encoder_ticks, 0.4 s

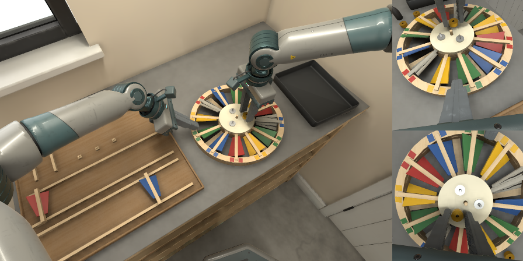R joints 107 28 -115 98 -78 71 148, 620 -137 925, 0 0 -100, 99 11 0, 32. L joints 97 33 -113 92 127 -43 125, 639 40 904, -4 -62 -79, -100 6 0, 0. Torso joints 673. Base. Camera 248 128 1549, 50 -12 -86, -28 -96 -3
3260,2368,737,3166,1166,2857,3736,32,3147,2426,762,3098,3497,1561,3471,0,673,0,0,2048

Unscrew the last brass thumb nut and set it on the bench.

3257,2368,736,3166,1163,2854,3744,0,3146,2424,759,3097,3495,1562,3472,0,673,0,0,2048
